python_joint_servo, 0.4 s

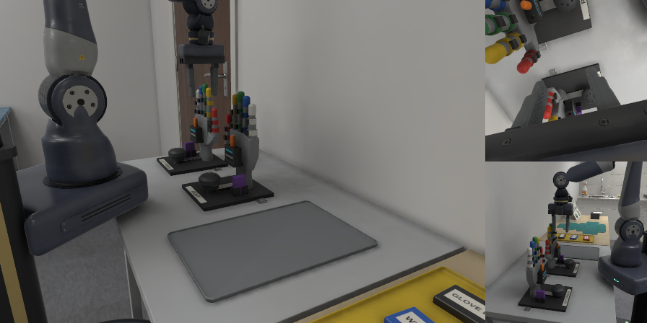R joints 23 8 103 0 69 102, 361 -126 259, 0 0 -100, -82 57 0, 51. Torso joints 472. Base. Camera -424 -663 362, 84 45 -30, 47 -88 0
arm.servo_j([0.400, 0.146, 1.794, 0.005, 1.199, 1.774])
arm.gripper.move(0.051)
torso.move(0.472)
base.move(0.000, 0.000, 0.000)

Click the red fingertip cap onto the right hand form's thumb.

arm.servo_j([0.362, -0.084, 2.066, 0.007, 1.161, 1.812])
arm.gripper.move(0.070)
